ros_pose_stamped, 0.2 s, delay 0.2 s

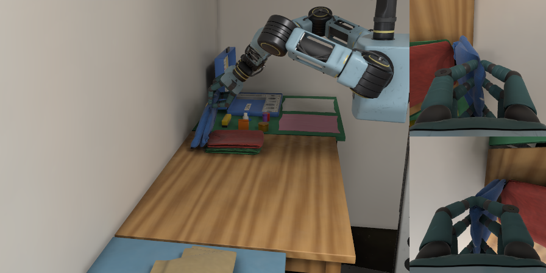R 643 -102 189, 66 21 -73, -70 -19 -69, 0, tips 19 -7 127, 19 2 126, -19 7 128, -19 -11 130. L 613 14 189, 66 14 -73, 71 19 68, 0, tips 18 10 129, 19 -6 127, -19 -8 128, -19 10 129. Base. Camera 15 1545 624, 36 -87 -33, -93 -38 -3
right_pose: {position: {x: 0.6435, y: -0.1025, z: 0.1892}, orientation: {x: -0.740, y: 0.562, z: -0.214, w: 0.303}}
right_gripper: {position: 0.0000}
right_thumb: {thumb_x: 0.0188, thumb_y: -0.0070, thumb_z: 0.1275}
right_index: {index_x: 0.0186, index_y: 0.0023, index_z: 0.1261}
right_middle: {middle_x: -0.0186, middle_y: 0.0073, middle_z: 0.1283}
right_ring: {ring_x: -0.0186, ring_y: -0.0111, ring_z: 0.1301}
left_pose: {position: {x: 0.6127, y: 0.0143, z: 0.1887}, orientation: {x: 0.573, y: 0.734, z: 0.279, w: 0.234}}
left_gripper: {position: 0.0000}
left_thumb: {thumb_x: 0.0177, thumb_y: 0.0102, thumb_z: 0.1287}
left_index: {index_x: 0.0186, index_y: -0.0059, index_z: 0.1275}
left_middle: {middle_x: -0.0186, middle_y: -0.0083, middle_z: 0.1284}
left_ring: {ring_x: -0.0186, ring_y: 0.0095, ring_z: 0.1291}
base: {forward: 0.0000, left: 0.0000, turn_left: 0.000}

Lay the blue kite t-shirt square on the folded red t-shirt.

right_pose: {position: {x: 0.6187, y: -0.1088, z: 0.1705}, orientation: {x: -0.737, y: 0.561, z: -0.216, w: 0.308}}
right_thumb: {thumb_x: 0.0185, thumb_y: 0.0136, thumb_z: 0.1146}
right_index: {index_x: 0.0186, index_y: -0.0265, index_z: 0.1031}
right_middle: {middle_x: -0.0186, middle_y: -0.0279, middle_z: 0.1008}
right_ring: {ring_x: -0.0186, ring_y: 0.0282, ring_z: 0.1000}
left_pose: {position: {x: 0.5879, y: 0.0076, z: 0.1698}, orientation: {x: 0.573, y: 0.732, z: 0.284, w: 0.236}}
left_gripper: {position: 0.0006}
left_thumb: {thumb_x: 0.0183, thumb_y: -0.0137, thumb_z: 0.1139}
left_index: {index_x: 0.0186, index_y: 0.0262, index_z: 0.1030}
left_middle: {middle_x: -0.0186, middle_y: 0.0264, middle_z: 0.1018}
left_ring: {ring_x: -0.0186, ring_y: -0.0273, ring_z: 0.1014}
base: {forward: -0.0002, left: 0.0001, turn_left: 0.000}
